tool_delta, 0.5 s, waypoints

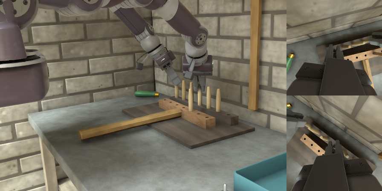R 185 241 1087, 15 84 51, 96 -1 -27, 12. L 117 242 1212, 52 85 3, 7 0 -100, 12. Base. Camera 348, -1 23 97, 100 5 0

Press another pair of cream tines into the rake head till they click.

R516499474500500500488 L514500473500500500488 B500500500
